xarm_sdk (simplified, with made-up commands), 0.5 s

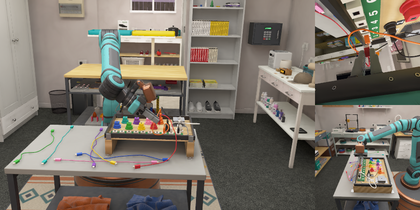R 539 533 148, -30 75 -59, -93 -37 0, 12. Camera 1610 1023 568, -87 -39 -29, -42 91 2
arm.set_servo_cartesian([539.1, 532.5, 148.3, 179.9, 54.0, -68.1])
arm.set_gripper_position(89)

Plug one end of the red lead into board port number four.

arm.set_servo_cartesian([537.7, 531.4, 130.7, 180.2, 54.3, -67.2])
arm.set_gripper_position(0)
